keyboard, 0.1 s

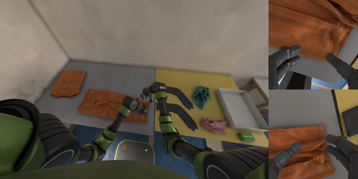R 114 767 406, 3 100 -2, 92 -4 -39, 47, tips 0 -33 146, 12 32 147, -12 32 147. L 35 767 271, -4 100 0, 99 4 13, 47, tips 0 33 146, 12 -31 147, -12 -31 147. Base. Head 8 56. Camera 854, 0 83 56, 100 0 0

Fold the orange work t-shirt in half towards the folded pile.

R> a5 w3 B -1 -6 0.0
